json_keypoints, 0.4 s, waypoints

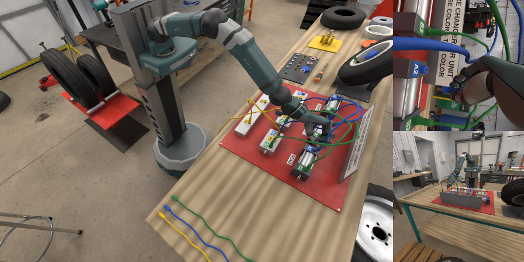R 892 -31 992, 59 -51 -63, 74 65 17, 1, tips 13 38 124, 25 57 126, 6 52 124. Base. Camera 806 -578 1570, -45 44 -78, 77 63 -8
{"arm": {"points": [821.2, 29.6, 1067.7, 884.2, -38.1, 990.5, 899.7, -24.4, 994.0], "thumb": [13.0, 38.5, 123.8], "index": [24.7, 57.4, 126.1], "middle": [5.9, 51.5, 123.7]}, "base": [0.0, 0.0, 0.000]}

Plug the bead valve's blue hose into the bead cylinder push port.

{"arm": {"points": [820.5, 35.2, 1064.6, 884.0, -31.5, 987.0, 898.8, -18.5, 990.5], "thumb": [17.5, 57.4, 116.7], "index": [21.5, 44.3, 121.1], "middle": [5.5, 45.9, 120.8]}}
